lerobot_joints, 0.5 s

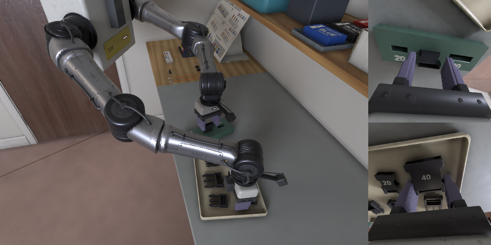R joints 71 36 -73 42 76 -82 -19, 669 -431 23, 0 0 -100, 40 -92 0, 49. L joints 76 -14 -89 57 76 -87 24, 521 -181 66, 0 0 -100, -72 -69 0, 48. Torso joints 271. Camera 633 -827 642, -23 72 -66, 96 29 -2
{"right_j1.pos": 70.6, "right_j2.pos": 35.6, "right_j3.pos": -73.3, "right_j4.pos": 41.6, "right_j5.pos": 75.7, "right_j6.pos": -81.5, "right_j7.pos": -18.5, "right_grip.pos": 52, "left_j1.pos": 76.3, "left_j2.pos": -13.7, "left_j3.pos": -88.6, "left_j4.pos": 56.8, "left_j5.pos": 76.4, "left_j6.pos": -86.6, "left_j7.pos": 24.4, "left_grip.pos": 51, "t1.pos": 270.9}

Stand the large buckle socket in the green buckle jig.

{"right_j1.pos": 68.8, "right_j2.pos": 46.7, "right_j3.pos": -71.1, "right_j4.pos": 65.9, "right_j5.pos": 80.6, "right_j6.pos": -79.3, "right_j7.pos": -10.6, "right_grip.pos": 46, "left_j1.pos": 78.2, "left_j2.pos": -11.7, "left_j3.pos": -83.4, "left_j4.pos": 60.7, "left_j5.pos": 79.0, "left_j6.pos": -90.1, "left_j7.pos": 39.2, "left_grip.pos": 65, "t1.pos": 270.9}
